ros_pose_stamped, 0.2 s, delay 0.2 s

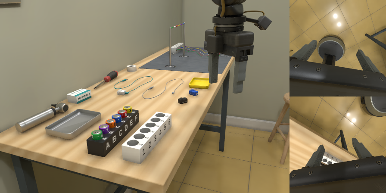R 203 -644 151, -1 0 -100, -5 100 0, 76. L 527 -8 218, 0 0 -100, 0 -100 0, 110. Camera 581 -164 342, -32 -88 -35, -93 36 -4
right_pose: {position: {x: 0.2032, y: -0.6438, z: 0.1506}, orientation: {x: 0.023, y: -1.000, z: 0.000, w: 0.003}}
right_gripper: {position: 0.0761}
left_pose: {position: {x: 0.5268, y: -0.0082, z: 0.2184}, orientation: {x: -1.000, y: 0.000, z: 0.000, w: 0.000}}
left_gripper: {position: 0.1100}

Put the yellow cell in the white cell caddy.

right_pose: {position: {x: 0.2653, y: -0.7042, z: 0.1431}, orientation: {x: 0.137, y: -0.990, z: 0.003, w: 0.031}}
right_gripper: {position: 0.0441}
left_pose: {position: {x: 0.5274, y: -0.0087, z: 0.2181}, orientation: {x: -1.000, y: 0.000, z: 0.000, w: 0.000}}
